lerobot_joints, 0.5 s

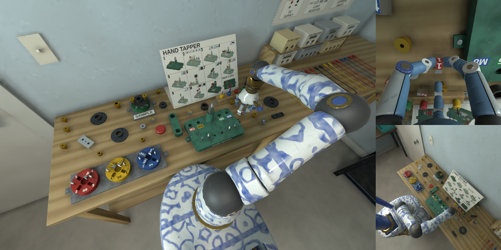R joints 90 58 70 99 -60 68 -60, 400 -343 35, 0 -1 -100, 55 84 0, 39, tips 0 -12 146, 11 8 147, -48 28 147. Torso joints 522. Base. Head -22 55. Camera 7 123 675, 53 -21 -82, -37 -93 0
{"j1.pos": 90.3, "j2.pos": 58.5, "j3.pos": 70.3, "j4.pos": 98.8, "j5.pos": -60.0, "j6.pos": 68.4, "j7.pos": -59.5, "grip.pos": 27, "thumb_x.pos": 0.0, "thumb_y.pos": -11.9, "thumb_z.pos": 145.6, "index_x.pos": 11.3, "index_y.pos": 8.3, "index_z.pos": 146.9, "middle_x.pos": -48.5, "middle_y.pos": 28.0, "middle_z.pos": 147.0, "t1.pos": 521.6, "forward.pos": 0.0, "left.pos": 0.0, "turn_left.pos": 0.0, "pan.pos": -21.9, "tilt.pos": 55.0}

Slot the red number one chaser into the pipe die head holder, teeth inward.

{"j1.pos": 93.4, "j2.pos": 48.8, "j3.pos": 81.0, "j4.pos": 92.9, "j5.pos": -49.3, "j6.pos": 80.9, "j7.pos": -61.3, "grip.pos": 17, "thumb_x.pos": 0.0, "thumb_y.pos": -5.8, "thumb_z.pos": 142.5, "index_x.pos": 3.8, "index_y.pos": -1.2, "index_z.pos": 141.5, "middle_x.pos": -48.8, "middle_y.pos": 28.3, "middle_z.pos": 146.9, "t1.pos": 521.9, "forward.pos": 0.0, "left.pos": -0.1, "turn_left.pos": 0.0, "pan.pos": -21.9, "tilt.pos": 55.0}
